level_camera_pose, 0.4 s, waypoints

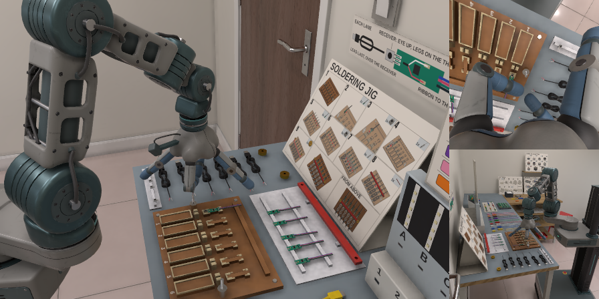R -75 578 760, -2 100 0, 15 0 99, 8, tips 0 -14 127, 124 0 138, 0 14 127, -124 0 138. Base. Camera 1459, -1 53 85, 100 2 0
R481644440498600500515500599008t500500500i500500500m500500500r500500500 B500500500

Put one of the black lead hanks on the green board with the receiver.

R478643444498600500540500592009
